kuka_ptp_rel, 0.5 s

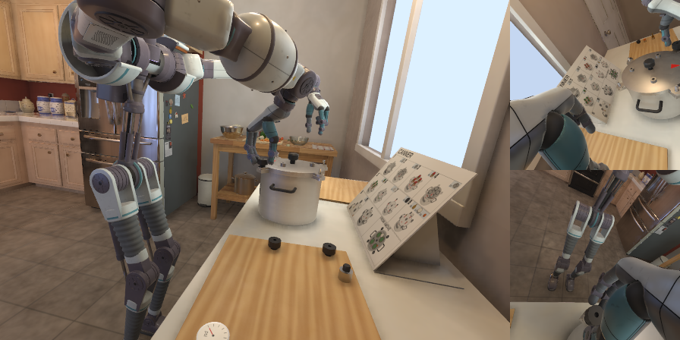R joints 100 46 -100 108 116 -81 -93, 530 -146 1068, 15 -8 -99, -86 48 -17, 35, tips 21 30 153, 34 86 154, 9 86 154. L joints 116 59 -113 101 108 -45 -18, 691 253 1149, -1 0 -100, -62 78 0, 37, tips 21 -19 154, 21 -97 155, 9 -55 93. Torso joints 561. Base. Camera 646 -895 1213, -18 96 -24, 98 20 8

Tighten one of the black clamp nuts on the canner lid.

R: PTP_REL {A1 1.97, A2 -5.64, A3 -3.05, A4 0.20, A5 -5.10, A6 -13.25, A7 -34.48}
R: GRIP(34.5)
L: PTP_REL {A1 -0.31, A2 -0.22, A3 -0.11, A4 -0.20, A5 0.05, A6 0.11, A7 -0.04}
L: GRIP(36.3)
SET_torso({t1 1.1})
